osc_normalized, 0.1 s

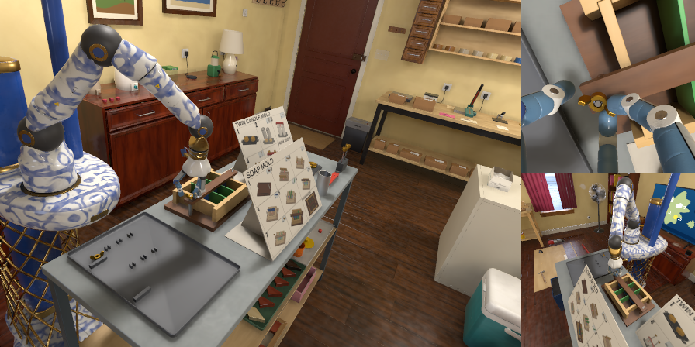R 390 286 948, -8 2 -100, 74 67 -4, 24, tips 0 -43 147, 9 3 147, -7 3 146. Base. Camera 998 -430 1549, -40 79 -47, 85 51 13

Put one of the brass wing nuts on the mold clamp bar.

[0.002, -0.011, 0.001, -0.004, 0.004, -0.291, 0.66, 0.000, 0.000, 0.000, -0.021, -0.004, -0.012, 0.019, -0.004, -0.012, 0.000, 0.000, 0.000]
